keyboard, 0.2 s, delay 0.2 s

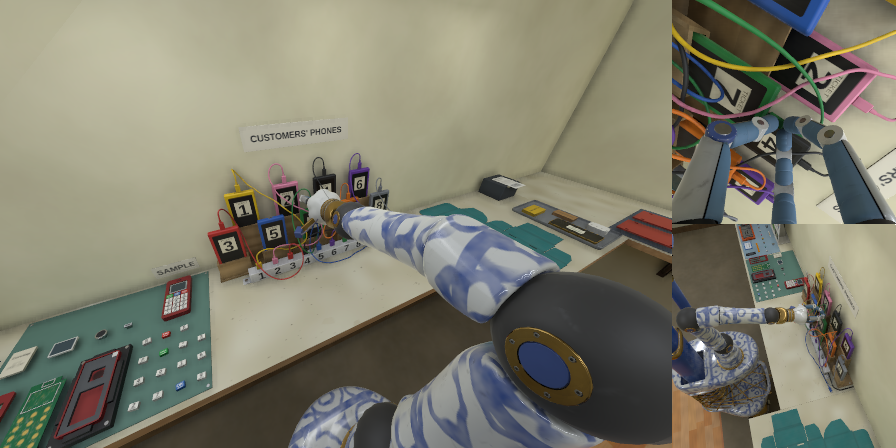R -70 320 578, -40 31 86, -12 -95 28, 6, tips 0 -16 144, 8 4 147, -8 4 147. Base. Head -26 35. Camera 516, 0 57 82, 100 0 0

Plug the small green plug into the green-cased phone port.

> a1 f7 s1 k1 x6
